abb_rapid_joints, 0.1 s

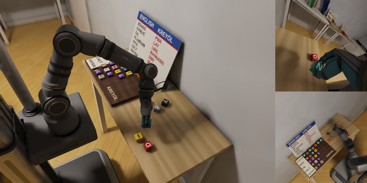R joints -3 19 -21 109 -31 69 129, 377 -204 87, 5 -5 -100, -65 -76 0, 26, tips 13 20 105, 17 58 105, 3 59 105. Torso joints 468. Base. Camera 102 -632 755, 34 64 -69, 88 -47 0
MoveAbsJ [-2.8,18.5,-21.4,108.7,-31.3,69.1,128.8], vmax, fine, tool0;
g_MoveTo 25.6;
Set_thumb [12.8,20.1,104.5];
Set_index [17.4,57.8,105.4];
Set_middle [3.2,58.8,104.8];
Set_torso [467.6];
Set_base [0.0,0.0,0.0];

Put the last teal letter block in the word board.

MoveAbsJ [-7.6,14.9,-18.9,113.8,-36.4,65.9,129.5], vmax, fine, tool0;
g_MoveTo 11.1;
Set_thumb [13.8,31.6,102.0];
Set_index [17.1,49.1,103.4];
Set_middle [3.5,55.9,104.0];
